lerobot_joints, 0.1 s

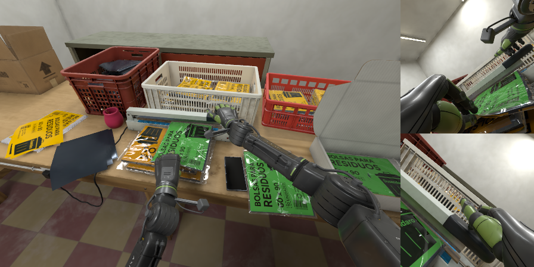R joints 68 8 -76 56 3 -30 67, 731 38 887, 56 19 -81, 76 27 59, 0, tips 64 96 80, 23 80 105, 4 86 110, -14 80 105, -31 68 91. L joints -8 0 -17 124 -52 -38 43, 490 169 874, 76 17 -63, -61 -13 -78, 0, tips 14 -36 126, 24 -49 125, 6 -50 127, -10 -43 56, -22 -42 51. Torso joints 366. Base. Head 10 40. Camera 103 14 1345, 76 13 -64, 17 -98 0
{"right_j1.pos": 67.7, "right_j2.pos": 7.6, "right_j3.pos": -76.0, "right_j4.pos": 56.4, "right_j5.pos": 3.5, "right_j6.pos": -30.1, "right_j7.pos": 66.6, "right_grip.pos": 0, "right_thumb_x.pos": 64.4, "right_thumb_y.pos": 95.7, "right_thumb_z.pos": 79.6, "right_index_x.pos": 22.8, "right_index_y.pos": 80.4, "right_index_z.pos": 105.2, "right_middle_x.pos": 4.5, "right_middle_y.pos": 86.4, "right_middle_z.pos": 110.0, "right_ring_x.pos": -13.7, "right_ring_y.pos": 79.5, "right_ring_z.pos": 104.9, "right_little_x.pos": -31.4, "right_little_y.pos": 68.2, "right_little_z.pos": 90.9, "left_j1.pos": -8.4, "left_j2.pos": 0.0, "left_j3.pos": -17.2, "left_j4.pos": 123.5, "left_j5.pos": -51.8, "left_j6.pos": -38.4, "left_j7.pos": 42.6, "left_grip.pos": 0, "left_thumb_x.pos": 14.5, "left_thumb_y.pos": -36.4, "left_thumb_z.pos": 125.6, "left_index_x.pos": 24.4, "left_index_y.pos": -49.2, "left_index_z.pos": 125.4, "left_middle_x.pos": 5.9, "left_middle_y.pos": -49.9, "left_middle_z.pos": 126.6, "left_ring_x.pos": -10.0, "left_ring_y.pos": -42.7, "left_ring_z.pos": 55.9, "left_little_x.pos": -21.8, "left_little_y.pos": -41.6, "left_little_z.pos": 50.9, "t1.pos": 366.2, "forward.pos": 0.0, "left.pos": 0.0, "turn_left.pos": 0.0, "pan.pos": 9.9, "tilt.pos": 40.0}

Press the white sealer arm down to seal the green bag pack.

{"right_j1.pos": 65.9, "right_j2.pos": 6.1, "right_j3.pos": -75.7, "right_j4.pos": 53.1, "right_j5.pos": 1.9, "right_j6.pos": -27.8, "right_j7.pos": 67.2, "right_grip.pos": 0, "right_thumb_x.pos": 64.3, "right_thumb_y.pos": 95.6, "right_thumb_z.pos": 79.3, "right_index_x.pos": 22.8, "right_index_y.pos": 80.3, "right_index_z.pos": 105.2, "right_middle_x.pos": 5.5, "right_middle_y.pos": 82.7, "right_middle_z.pos": 111.6, "right_ring_x.pos": -12.5, "right_ring_y.pos": 77.2, "right_ring_z.pos": 106.9, "right_little_x.pos": -31.5, "right_little_y.pos": 68.1, "right_little_z.pos": 90.9, "left_j1.pos": -8.3, "left_j2.pos": 0.1, "left_j3.pos": -17.1, "left_j4.pos": 123.4, "left_j5.pos": -51.5, "left_j6.pos": -38.5, "left_j7.pos": 42.5, "left_grip.pos": 0, "left_thumb_x.pos": 16.4, "left_thumb_y.pos": -53.7, "left_thumb_z.pos": 119.9, "left_index_x.pos": 21.5, "left_index_y.pos": -40.9, "left_index_z.pos": 122.6, "left_middle_x.pos": 5.8, "left_middle_y.pos": -42.6, "left_middle_z.pos": 122.0, "left_ring_x.pos": -10.1, "left_ring_y.pos": -42.9, "left_ring_z.pos": 55.6, "left_little_x.pos": -21.4, "left_little_y.pos": -41.6, "left_little_z.pos": 50.9, "t1.pos": 365.9, "forward.pos": 0.0, "left.pos": -0.1, "turn_left.pos": 0.0, "pan.pos": 9.9, "tilt.pos": 40.0}
